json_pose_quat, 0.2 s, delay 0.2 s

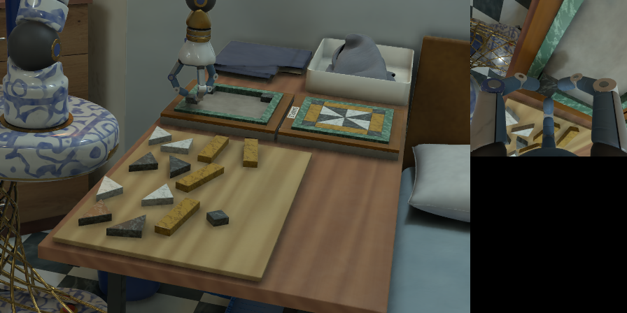R 345 283 60, -1 -1 -100, 100 1 -1, 32, tips 0 -24 132, 21 12 133, -21 12 132. Base. Camera 831 -1498 723, -19 90 -40, 97 24 7
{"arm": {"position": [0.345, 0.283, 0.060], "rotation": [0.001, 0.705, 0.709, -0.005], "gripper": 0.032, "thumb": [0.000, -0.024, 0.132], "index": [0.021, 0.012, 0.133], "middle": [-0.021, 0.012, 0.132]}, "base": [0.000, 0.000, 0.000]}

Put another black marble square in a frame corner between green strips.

{"arm": {"position": [0.345, 0.283, 0.055], "rotation": [-0.001, 0.705, 0.709, -0.004], "gripper": 0.017, "thumb": [0.000, -0.019, 0.130], "index": [0.014, 0.008, 0.129], "middle": [-0.014, 0.008, 0.129]}}
